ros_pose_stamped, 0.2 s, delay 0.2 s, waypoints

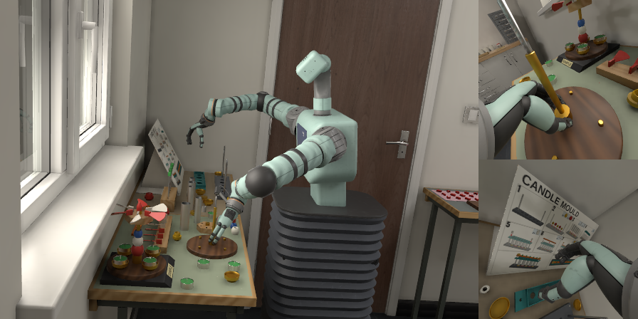R 501 -381 223, 0 0 -100, 70 -71 0, 60, tips 13 3 105, 20 76 105, 5 76 105. L 416 235 35, 42 -5 -91, -11 -99 0, 21, tips 14 -21 105, 20 -54 105, 5 -55 105. Base. Camera 490 1793 689, -9 -97 -23, -99 7 9
right_pose: {position: {x: 0.5008, y: -0.3808, z: 0.2227}, orientation: {x: -0.925, y: -0.381, z: 0.000, w: 0.000}}
right_gripper: {position: 0.0603}
right_thumb: {thumb_x: 0.0126, thumb_y: 0.0028, thumb_z: 0.1045}
right_index: {index_x: 0.0197, index_y: 0.0758, index_z: 0.1051}
right_middle: {middle_x: 0.0055, middle_y: 0.0756, middle_z: 0.1053}
left_pose: {position: {x: 0.4158, y: 0.2350, z: 0.0355}, orientation: {x: 0.975, y: -0.053, z: 0.214, w: 0.014}}
left_gripper: {position: 0.0212}
left_thumb: {thumb_x: 0.0138, thumb_y: -0.0207, thumb_z: 0.1046}
left_index: {index_x: 0.0199, index_y: -0.0540, index_z: 0.1050}
left_middle: {middle_x: 0.0053, middle_y: -0.0549, middle_z: 0.1045}
base: {forward: 0.0000, left: 0.0000, turn_left: 0.000}

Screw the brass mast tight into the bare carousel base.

right_pose: {position: {x: 0.5005, y: -0.3804, z: 0.2230}, orientation: {x: -0.925, y: -0.380, z: 0.000, w: 0.000}}
right_gripper: {position: 0.0598}
right_thumb: {thumb_x: 0.0128, thumb_y: 0.0032, thumb_z: 0.1042}
right_index: {index_x: 0.0197, index_y: 0.0759, index_z: 0.1051}
right_middle: {middle_x: 0.0055, middle_y: 0.0759, middle_z: 0.1054}
left_pose: {position: {x: 0.4143, y: 0.2360, z: 0.0353}, orientation: {x: 0.946, y: -0.239, z: 0.210, w: 0.055}}
left_gripper: {position: 0.0067}
left_thumb: {thumb_x: 0.0123, thumb_y: -0.0392, thumb_z: 0.0994}
left_index: {index_x: 0.0187, index_y: -0.0463, index_z: 0.1027}
left_middle: {middle_x: 0.0054, middle_y: -0.0466, middle_z: 0.1018}
base: {forward: 0.0001, left: 0.0001, turn_left: 0.000}
